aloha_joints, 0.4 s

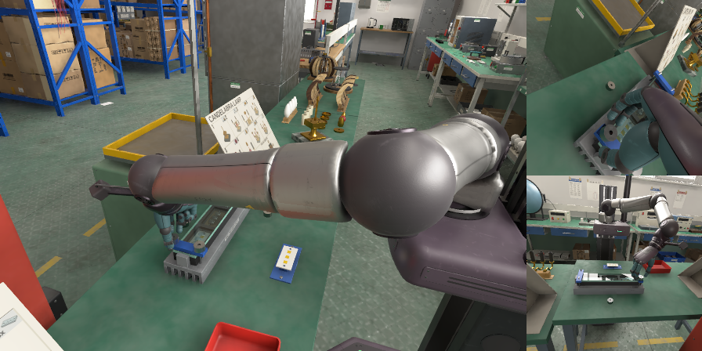R joints -64 79 -70 82 -141 -56 -107, 589 134 917, 0 1 -100, 35 -94 -1, 39, tips 15 20 124, 24 74 125, 6 73 125, -10 40 61, -22 41 55. Torso joints 752. Base. Camera 258 587 1376, 24 -84 -49, -95 -30 4
[-1.114, 1.375, -1.214, 1.425, -2.465, -0.969, -1.869, 0.40, 0.015, 0.020, 0.124, 0.024, 0.074, 0.125, 0.006, 0.073, 0.125, -0.010, 0.040, 0.061, -0.022, 0.041, 0.055, 0.752, 0.000, 0.000, 0.000]

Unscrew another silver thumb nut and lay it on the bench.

[-0.816, 1.490, -1.254, 0.925, -2.365, -1.721, -0.995, 0.39, 0.015, 0.020, 0.124, 0.024, 0.073, 0.125, 0.007, 0.073, 0.125, -0.010, 0.040, 0.064, -0.022, 0.040, 0.059, 0.752, 0.000, 0.000, 0.000]
